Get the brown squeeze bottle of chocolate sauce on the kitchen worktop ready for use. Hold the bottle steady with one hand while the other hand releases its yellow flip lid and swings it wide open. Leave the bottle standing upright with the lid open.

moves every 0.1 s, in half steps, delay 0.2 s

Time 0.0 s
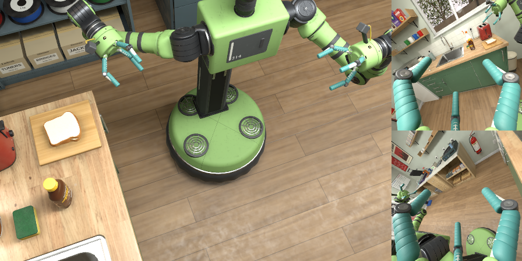C565 R460745407567529432426518435102e425794471 L599736404411507456455500590102e654799448

hold
R490508493505504503500
R476520481515508506500
R453538464527516510500
R435556447536522513500
R420574433544532510500
R411588421547542505500
R406596413545552492500e499474511
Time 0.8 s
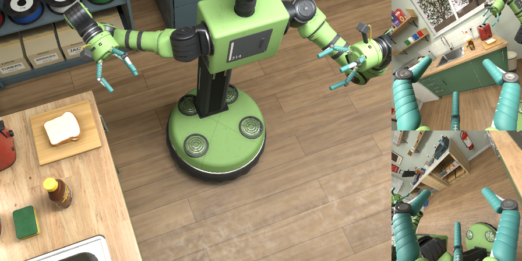C565 R454750402561540432421522443102e424790472 L599736404411507456455500590102e654799448

R403598410539562478500e501486514
R401596409532570465500e502498508
R398592412526574455500
R390588417520574454500
R382584424514572457500
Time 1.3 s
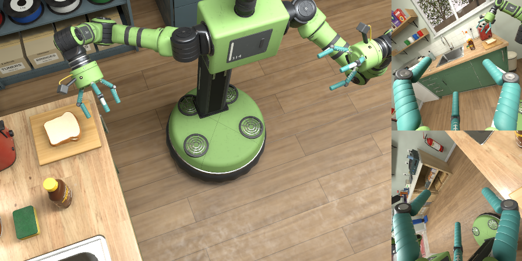C565 R436769385541558429411541482102e424785474 L599736404411507456455500590102e654799448

R376582427511570463500
R373578428509566471500e493494476
R381576430508560477500e490496463
R394570430507554483500
R418560436507544488500
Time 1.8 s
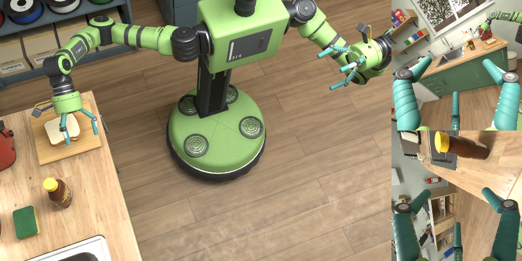C565 R412786369520557421430565529102e424784472 L599736404411507455455500590102e654799448

R441548446505536491500
R462532461503524495500
R480518478
hold
hold
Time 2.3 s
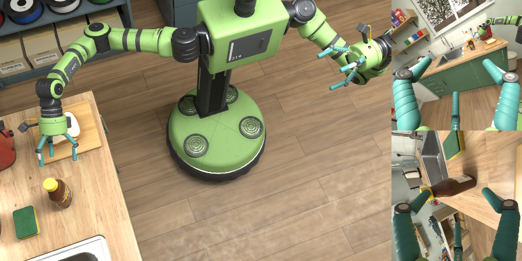C565 R396798357502560420448569551102e422782464 L599736404411507456455500590102e654799448

hold
hold
R501512485
R500526466
R501544444
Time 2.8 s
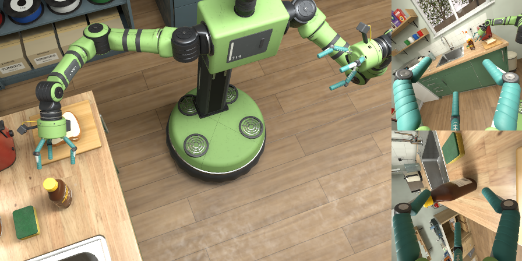C565 R395799355500560420450569552102e422781463 L599736404411507456455500590102e654799448

R502554428498498499500
R502558424
R503556427500498500493
R502548437e504506441
R502540449500500500487
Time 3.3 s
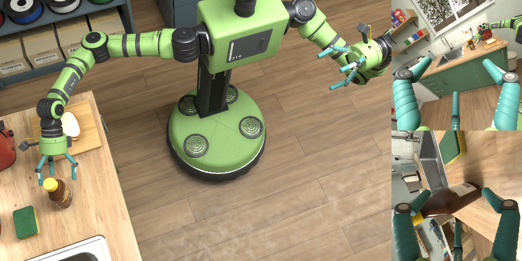C565 R395809343501560420449570551101e421782455 L599736404411507456455500590102e654799448

R501528464
R500518475
R500510487
hold
hold
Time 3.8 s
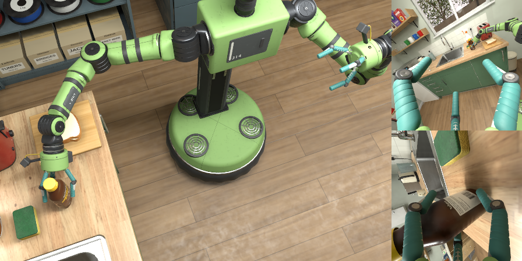C565 R395816334502560420449570551084e422782445 L599736404411507455455500589102e654799448

R500500500500500500474
hold
hold
hold
hold
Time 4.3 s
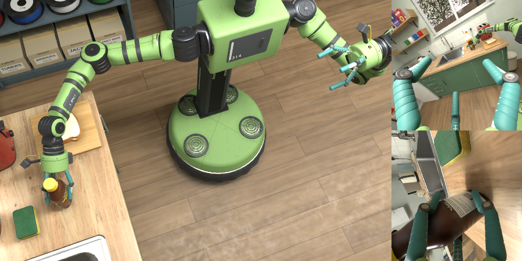C565 R395816334502560420449570551064e422782444 L599736404411507456455500590102e654799448

hold
R500488500500500500494 L492504494499500497460
R504474502502498501500 L483510484498498495460
R520454506500494500500 L471518473496496491460
R542440511500488500500 L463524467494496490460
R575438522500482500500 L457528461493494487460
R602444525500476500500 L452532459492494485460
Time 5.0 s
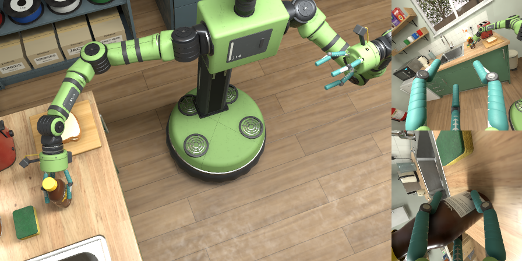C565 R396813334502561421449569551064e422781444 L596737402411509455455502589062e653799447

R626456526500470500500e497504535 L447534456492494485460
R642464523498468499500e498506529 L445536455492494485500
R651474519498468499500e499508522 L442536456492494485460
R657480516498470499500e500502509 L441536457492494485460
R659486512500472500500 L442538460492494485500
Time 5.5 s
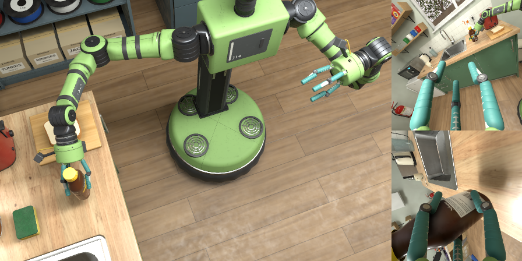C565 R416803338515561422441569542064e421781450 L586744393414515451452511587041e650800443

R658490509501472498500 L441538462491494486500
R659494508501474498500e501492478 L442538465491494486500
R657496507501474498500e501496473 L441538466491494486500
R657498507500476500500e502494462 L440538468492494485500
R656498508498476499500e505488453 L439540470494494486500
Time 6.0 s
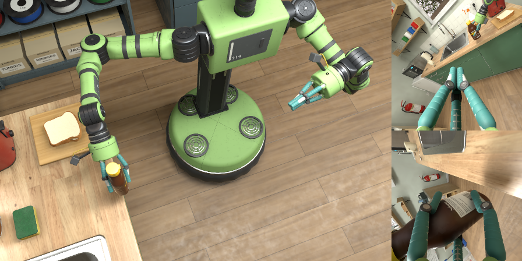C565 R447800341530561426434569530064e421780450 L574751384418521447450521584002e645801438

R657498511498478499500e506484446 L437542473494494486500
R656498513501478498500e511486438 L438544476491494486500
R655496515501478498500 L437544482492492485500
R655496519501478498500 L438546485491492484500
R654494525498478499500 L436548489492492485500
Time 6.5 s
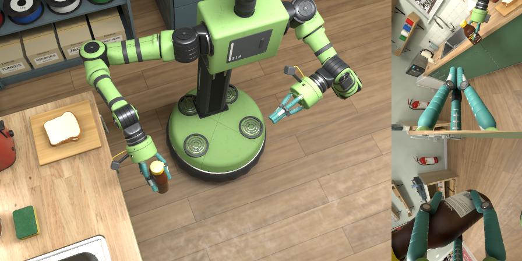C565 R479800342541560432430569519064e422778441 L561760378423527442450530581002e639802433

R651494531498478499500 L438548489491494484500
R639492533500480500500 L443544488492494485500
R623492534500482500500 L450538487492494485500
R598490532500484500500 L460530486493496487500
R574490528500488500500 L469522486494496490500
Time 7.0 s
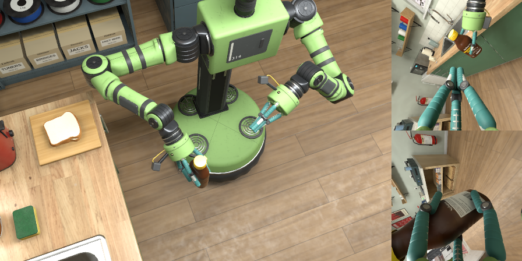C565 R511800347551561439428569508064e427775424 L548769375430531436450541576002e632803430

R544492519501492498500 L482512491497498494500
R522494510
L498500499
hold
hold
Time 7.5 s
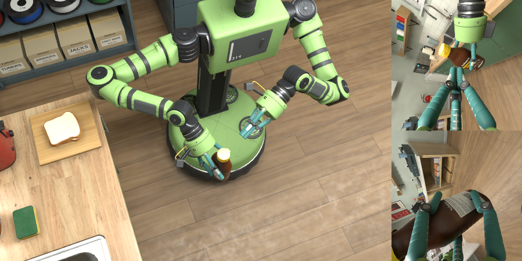C565 R525799351556561443428569502064e432773415 L542774372433534433451547573002e628803427

hold
L480506469503504499500
L460510443503508499500
L447512429503508499500e448490475
L450510441
L462504461
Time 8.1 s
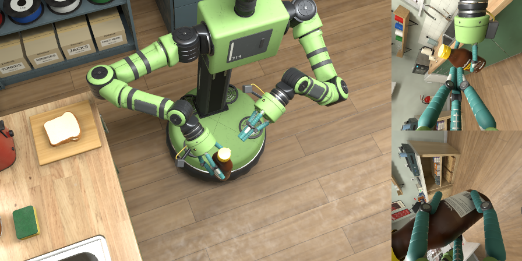C565 R526798352556561443428569502064e432773415 L540774369432535435452546575002e625802426

L476498478
L486494488
L492488494
L496484495
R501500503 L496476498
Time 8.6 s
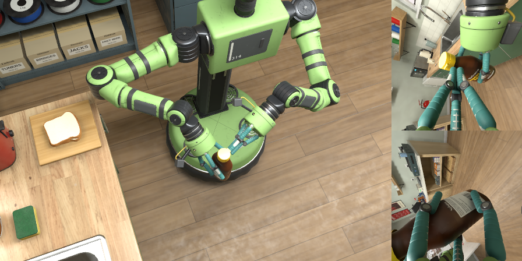C565 R525798351556561443428569503064e432773415 L532775360431535437454546576002e618801423

L498472499
L498468499
L496466495
L490462493
L486460488
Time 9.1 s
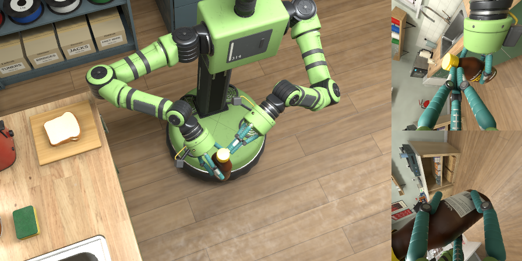C565 R525798351557560444429570503064e431773415 L532772359431537437454546576002e617798421

L483476484
L479478480
L472484476
L468486471
L464490470
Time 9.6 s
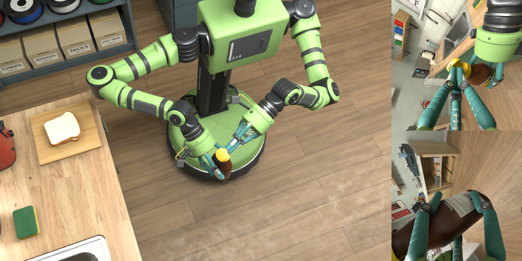C565 R525799351556561444428569502064e432773415 L529766357431535437454546576002e614792419

L465492468
L468494471
L474498477
L480500482
L488500489
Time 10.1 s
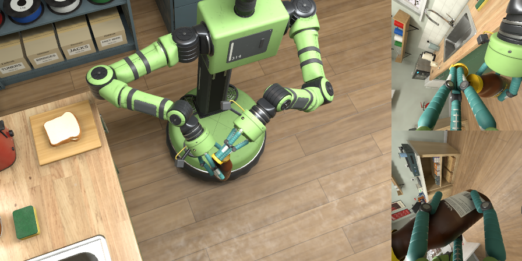C565 R525799351556561444428569502064e432773415 L522764350431535437454546576002e607788417

L497496496
L508486506
L518472517
L527456526
L530448529
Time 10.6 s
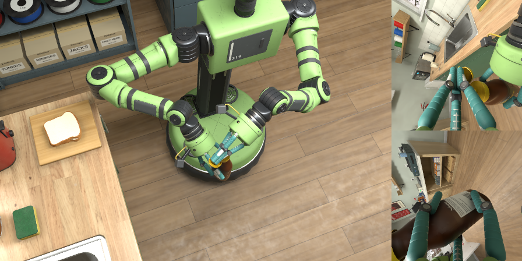C565 R525799351556561444428569502064e432773415 L520763348431535437454546576002e604786416

L522458523
L511476513
hold
hold
hold
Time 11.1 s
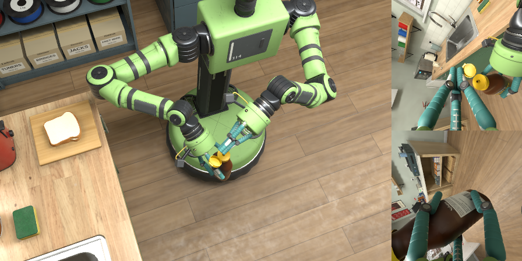C565 R526799352556561444428569502064e432773415 L524755352431535437454546576002e608782416

hold
R484500496498502499500 L516498513502500496500
R464502487498506499500 L532498526506500494500e519500503
R433504478500510500500 L548496537506500492500
R407504471500514500500 L553498544509500491540
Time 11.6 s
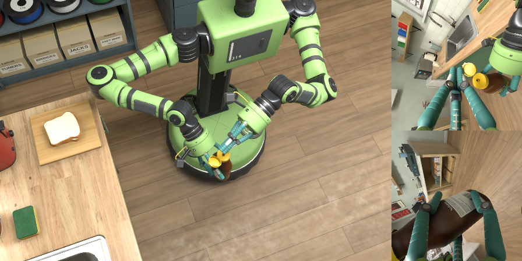C565 R525799351556560443428569502064e431773415 L525755353431536437454546576002e608782416

R379504467500518500500 L558498544509500491540
R360504469500520500500e467518582 L560496545509500491540e532494508
R347502473500522500500 L560496545507500490540e544494512
R344502478500522500500 L560494545506500492540
R344500483500522500500e481518578 L558496544506500492540
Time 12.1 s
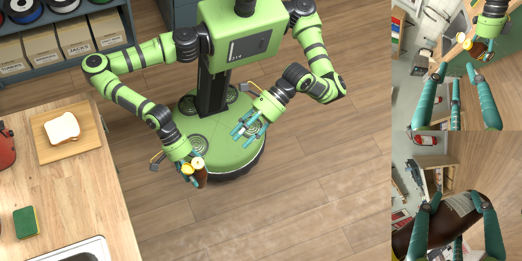C565 R503800345549560437429569510064e426775427 L537754362434543439457544578049e616782418

R344500487500522500500e486522574 L556494543508502493522
R343498489500522500500e490524565 L550496538506502492500
R342498491500522500500 L544496532506500494500
R341498492500524500500 L536498526506500494500
R342498495499524502500 L531500523
